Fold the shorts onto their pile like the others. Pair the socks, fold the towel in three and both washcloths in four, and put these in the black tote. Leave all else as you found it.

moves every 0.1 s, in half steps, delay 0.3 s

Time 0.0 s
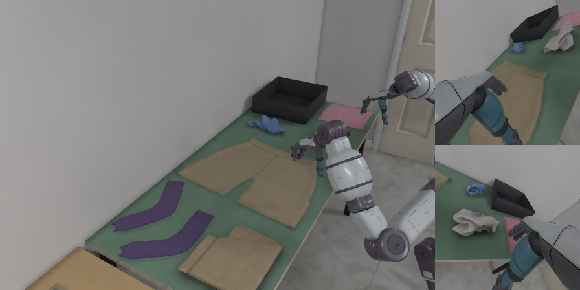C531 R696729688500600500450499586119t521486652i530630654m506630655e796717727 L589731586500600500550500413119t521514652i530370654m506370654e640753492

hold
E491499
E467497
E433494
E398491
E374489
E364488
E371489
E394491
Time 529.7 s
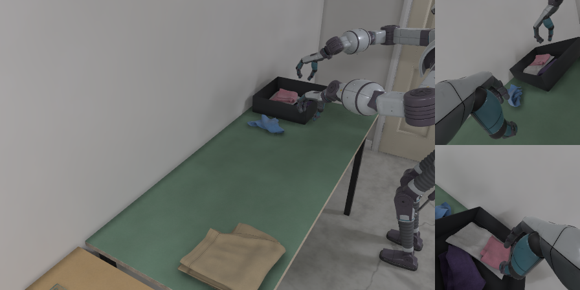C531 R632719806484598507410482540035t522530653i530586655m505586655e767670847 L610722688484597521558526423060t521483653i530402654m506402655e673648552

hold
hold
R499500498
hold
B500501500
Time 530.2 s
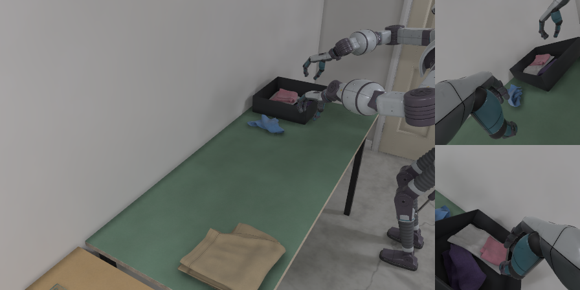C531 R639716804477597510412475541035t522530653i530586655m505586655e773670849 L610721688484597521558526423060t521483653i530402654m506402655e673648552

B500504500
B500509500
B500514500
B500519500
R498500497 B499524500
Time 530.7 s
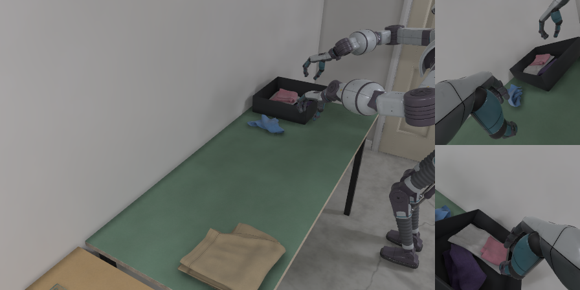C531 R639716803478597510412476541035t522530653i530586655m505586655e773670849 L610721687484597521558526423060t521483653i530402654m506402655e673648551

B499528500
B499531500
B500533500
B500536500
B500538500
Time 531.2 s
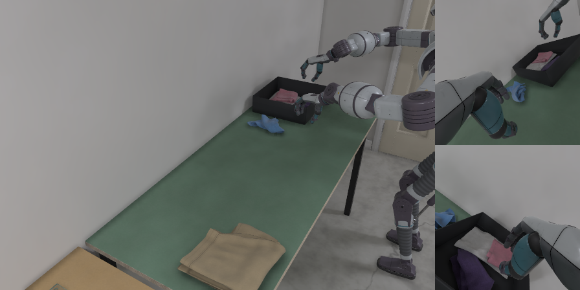C531 R633717795478597510412476541035t522530653i530586655m505586655e768670840 L605722679484597521558526423060t521483653i530402654m506402655e668648543

B499540500
B499541500
B499541500
B500540500
B500539500
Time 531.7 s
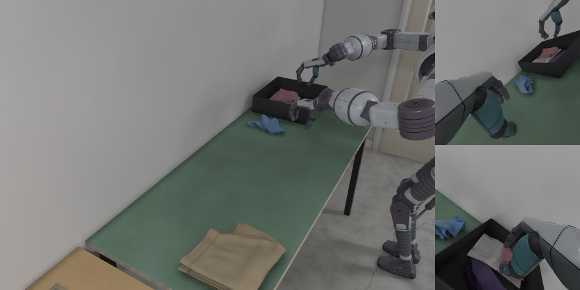C531 R623717780478597510412476541035t522530653i530586655m505586655e758670825 L595722664484597521558526423060t521483653i530402654m506402655e658648527

B500537500
B499535500
B499533500
B499530500
B500525500
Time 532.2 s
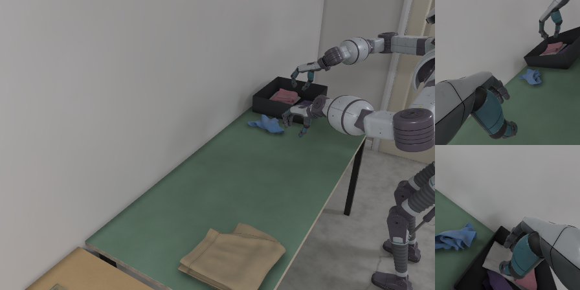C531 R613717763478597510412476541035t522530653i530586655m505586655e747670808 L584722647484597521558526423060t521483653i530402654m506402655e647648511

B500521500
B500517500
B500512499
B500507500
hold
